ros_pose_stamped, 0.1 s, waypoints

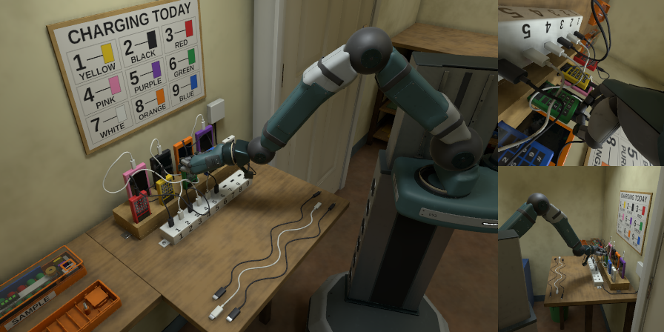R 101 -700 139, -51 -81 -28, 84 -54 1, 0, tips 15 36 106, 19 54 109, 6 45 63. Base. Camera 913 -327 749, -79 -18 -59, -22 98 0
pose: {position: {x: 0.1009, y: -0.7003, z: 0.1388}, orientation: {x: 0.702, y: 0.381, z: -0.525, w: 0.294}}
gripper: {position: 0.0000}
thumb: {thumb_x: 0.0145, thumb_y: 0.0358, thumb_z: 0.1056}
index: {index_x: 0.0190, index_y: 0.0538, index_z: 0.1088}
middle: {middle_x: 0.0063, middle_y: 0.0452, middle_z: 0.0632}
base: {forward: 0.0000, left: 0.0000, turn_left: 0.000}

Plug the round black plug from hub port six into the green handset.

pose: {position: {x: 0.0986, y: -0.7005, z: 0.1368}, orientation: {x: 0.702, y: 0.385, z: -0.524, w: 0.291}}
thumb: {thumb_x: 0.0146, thumb_y: 0.0337, thumb_z: 0.1056}
index: {index_x: 0.0190, index_y: 0.0558, index_z: 0.1088}
middle: {middle_x: 0.0063, middle_y: 0.0453, middle_z: 0.0633}
base: {forward: 0.0002, left: 0.0000, turn_left: 0.000}
